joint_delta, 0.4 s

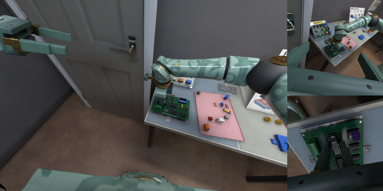R joints 94 13 -106 83 -122 96 -36, 494 -58 43, -2 -12 -99, 98 -21 0, 23. L joints 21 79 11 124 -68 65 -41, 418 247 374, 38 -85 -37, -87 -46 16, 110. Torso joints 309. Base. Camera 152 8 515, 61 6 -79, 10 -100 0

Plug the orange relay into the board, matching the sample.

R502545526557481520553500 L504502497501502498502500 T499 B500500500
